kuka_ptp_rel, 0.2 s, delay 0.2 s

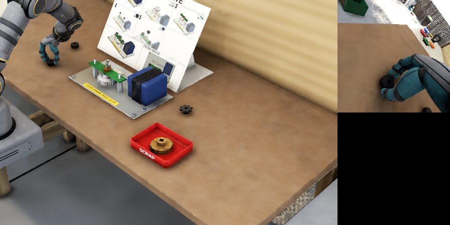R joints -4 40 21 95 32 48 -105, 434 254 22, 0 0 -100, -24 97 0, 33, tips 13 17 104, 20 62 105, 5 63 105. Torso joints 536. Base. Camera -466 -1299 1058, 56 58 -58, 73 -68 2

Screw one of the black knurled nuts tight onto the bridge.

PTP_REL {A1 -0.02, A2 0.06, A3 0.00, A4 -0.03, A5 -0.01, A6 -0.04, A7 0.00}
GRIP(22.0)
SET_thumb({thumb_x 0.0, thumb_y 1.5, thumb_z 0.0})
SET_index({index_x 0.0, index_y -1.5, index_z 0.0})
SET_middle({middle_x 0.5, middle_y -2.3, middle_z 0.0})
